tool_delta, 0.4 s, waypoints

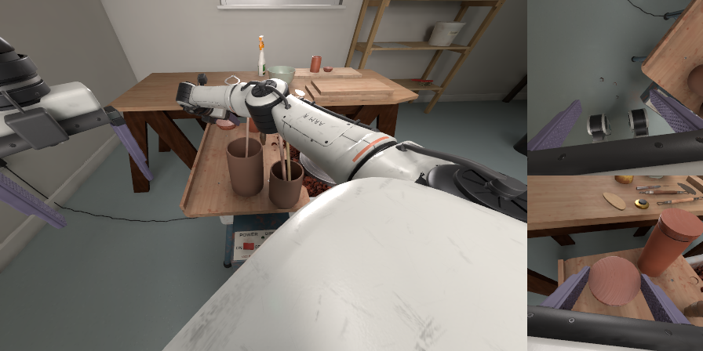R -162 366 718, 23 67 71, 95 0 -30, 93. L -279 241 201, 0 100 0, 66 0 75, 128. Camera 437, 0 70 72, 100 0 0

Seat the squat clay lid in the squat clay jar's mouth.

R593530413500500500494
